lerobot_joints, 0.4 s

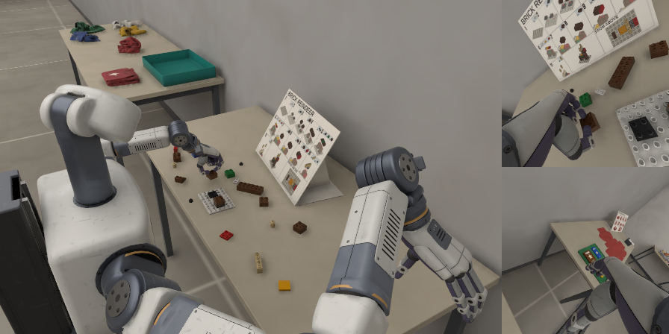R joints 134 65 -109 103 -106 111 -90, 498 -439 328, 0 0 -100, 42 -91 0, 96, tips 15 -12 123, 21 106 124, 4 106 125, -13 107 122, -28 104 102. L joints -16 73 16 109 59 -60 25, 483 494 43, 0 0 -100, -99 -13 0, 8, tips 18 -30 107, 18 -61 108, 6 -44 66, -10 -41 58, -21 -40 53. Torso joints 596. Base. Camera 25 -700 853, 39 75 -53, 88 -48 -2
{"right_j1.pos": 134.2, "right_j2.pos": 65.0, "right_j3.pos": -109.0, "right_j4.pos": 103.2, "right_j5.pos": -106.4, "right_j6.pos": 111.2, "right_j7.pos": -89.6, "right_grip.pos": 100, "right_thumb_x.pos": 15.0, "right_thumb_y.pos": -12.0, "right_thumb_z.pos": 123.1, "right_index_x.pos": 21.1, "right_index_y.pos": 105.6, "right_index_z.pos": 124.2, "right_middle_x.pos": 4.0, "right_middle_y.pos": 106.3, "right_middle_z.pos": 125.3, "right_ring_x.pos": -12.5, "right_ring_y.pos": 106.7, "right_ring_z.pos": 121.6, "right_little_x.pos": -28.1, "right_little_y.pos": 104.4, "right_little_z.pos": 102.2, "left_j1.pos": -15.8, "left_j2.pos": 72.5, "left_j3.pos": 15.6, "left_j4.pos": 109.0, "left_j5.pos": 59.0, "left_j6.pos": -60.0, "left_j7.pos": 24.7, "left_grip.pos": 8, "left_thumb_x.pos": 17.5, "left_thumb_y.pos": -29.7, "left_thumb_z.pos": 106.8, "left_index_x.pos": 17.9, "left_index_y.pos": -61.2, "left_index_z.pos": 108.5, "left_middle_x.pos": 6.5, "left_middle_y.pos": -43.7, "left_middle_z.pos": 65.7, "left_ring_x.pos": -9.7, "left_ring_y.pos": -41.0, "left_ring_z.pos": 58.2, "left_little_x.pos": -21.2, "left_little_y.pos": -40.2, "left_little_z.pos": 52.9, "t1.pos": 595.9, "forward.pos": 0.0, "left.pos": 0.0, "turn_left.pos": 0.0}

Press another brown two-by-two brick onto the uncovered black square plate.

{"right_j1.pos": 134.1, "right_j2.pos": 64.9, "right_j3.pos": -109.0, "right_j4.pos": 103.2, "right_j5.pos": -106.4, "right_j6.pos": 111.2, "right_j7.pos": -89.6, "right_grip.pos": 100, "right_thumb_x.pos": 14.9, "right_thumb_y.pos": -12.0, "right_thumb_z.pos": 123.1, "right_index_x.pos": 21.1, "right_index_y.pos": 105.6, "right_index_z.pos": 124.3, "right_middle_x.pos": 3.9, "right_middle_y.pos": 106.3, "right_middle_z.pos": 125.3, "right_ring_x.pos": -12.6, "right_ring_y.pos": 106.7, "right_ring_z.pos": 121.6, "right_little_x.pos": -28.1, "right_little_y.pos": 104.4, "right_little_z.pos": 102.2, "left_j1.pos": -20.1, "left_j2.pos": 70.5, "left_j3.pos": 19.1, "left_j4.pos": 121.3, "left_j5.pos": 59.3, "left_j6.pos": -63.2, "left_j7.pos": 23.4, "left_grip.pos": 0, "left_thumb_x.pos": 17.5, "left_thumb_y.pos": -32.7, "left_thumb_z.pos": 104.8, "left_index_x.pos": 18.9, "left_index_y.pos": -54.2, "left_index_z.pos": 105.4, "left_middle_x.pos": 6.5, "left_middle_y.pos": -44.5, "left_middle_z.pos": 64.3, "left_ring_x.pos": -9.7, "left_ring_y.pos": -42.0, "left_ring_z.pos": 57.2, "left_little_x.pos": -21.1, "left_little_y.pos": -40.9, "left_little_z.pos": 52.3, "t1.pos": 595.8, "forward.pos": 0.0, "left.pos": 0.0, "turn_left.pos": 0.0}
